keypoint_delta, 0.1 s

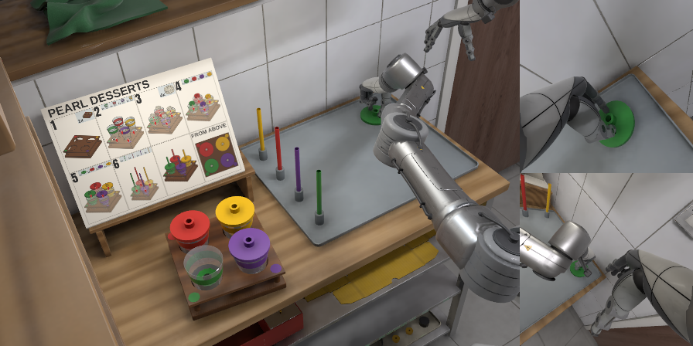R 456 865 1378, 0 100 0, -80 0 60, 104, tips 9 -10 133, 25 112 135, 6 113 135, -11 113 131. L 273 1083 1423, -1 100 0, 55 0 -84, 15, tips 15 -29 134, 16 -73 135, 7 -47 81, -11 -43 71. Base. Camera 1112, -5 68 73, 100 8 0

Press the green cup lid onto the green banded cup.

R500500500500500500500500500r500500500 L500500500497500504503500496t501498500i500505500m500500500r500500500 B500500500
